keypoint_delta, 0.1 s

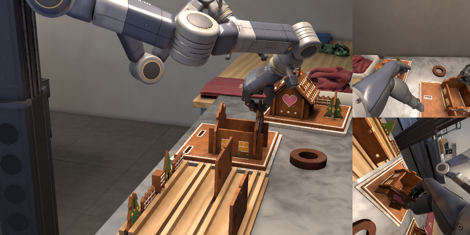R 229 398 1222, 20 88 44, -97 10 23, 2, tips 16 40 123, 20 58 123, 4 56 122, -10 40 66, -22 39 60. L 219 303 1451, 5 86 -50, -100 0 -9, 96, tips 15 12 123, 21 -106 124, 4 -106 125, -13 -107 122, -28 -104 102. Base. Camera 559, 0 33 94, 100 0 0

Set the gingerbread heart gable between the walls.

R500514500496500501505499499t501515494i500492497m501494497r500500500l501500500 L500500500 B500500500
